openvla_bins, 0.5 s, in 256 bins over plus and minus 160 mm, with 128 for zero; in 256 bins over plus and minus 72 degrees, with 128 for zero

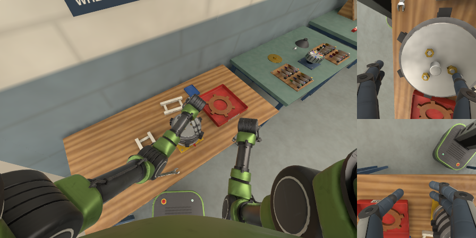R 365 111 860, 0 52 85, -79 52 -32, 52, tips 0 -35 145, 12 34 146, -12 34 147. L 79 38 916, 13 69 71, -52 -57 64, 126, tips 0 83 142, 12 -74 147, -12 -74 147. Base. Camera 1817, 0 -52 -86

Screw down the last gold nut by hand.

128 128 127 128 128 128 106 128 128 128 128 128 128 128 128 128 107 132 115 128 128 128 255 128 128 128 128 128 128 128 128 128 128 128 128
